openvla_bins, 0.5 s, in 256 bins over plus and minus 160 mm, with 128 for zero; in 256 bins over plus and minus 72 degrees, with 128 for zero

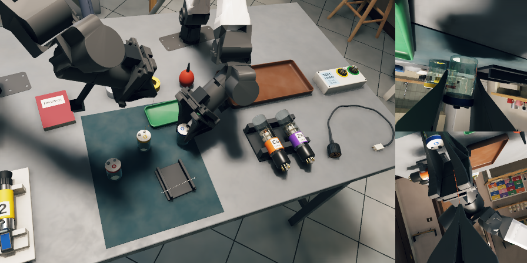R -93 -74 610, 71 5 71, -34 -85 40, 0. L -33 6 746, -72 68 15, 59 70 -39, 31. Camera 649, 15 -57 -81

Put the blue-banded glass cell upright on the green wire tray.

141 121 129 126 131 126 0 127 95 97 127 128 128 95
